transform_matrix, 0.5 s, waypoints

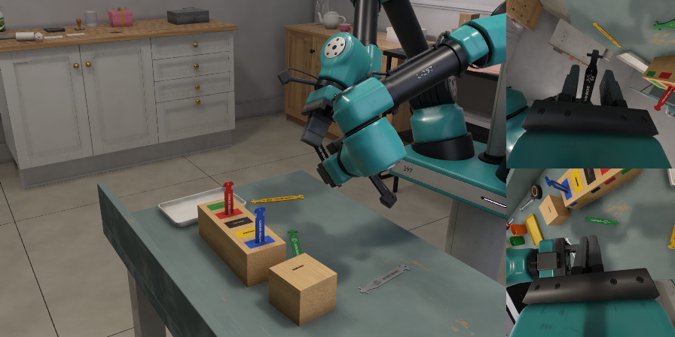R 711 4 204, 61 17 -77, -26 -88 -40, 2. L 691 51 148, -30 -79 -54, 93 -12 -35, 36. Camera 1417 755 571, -55 -74 -39, -80 60 -1
right matrix: 0.747 -0.262 0.611 0.711 -0.447 -0.878 0.169 0.004 0.492 -0.399 -0.773 0.204; gripper: 0.002
left matrix: -0.210 0.930 -0.300 0.691 0.603 -0.119 -0.789 0.051 -0.770 -0.347 -0.536 0.148; gripper: 0.036

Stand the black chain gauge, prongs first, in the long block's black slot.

right matrix: 0.735 -0.253 0.629 0.723 -0.440 -0.884 0.159 0.003 0.516 -0.393 -0.761 0.206; gripper: 0.000
left matrix: -0.109 0.969 -0.221 0.690 0.648 -0.100 -0.755 0.092 -0.754 -0.225 -0.617 0.168
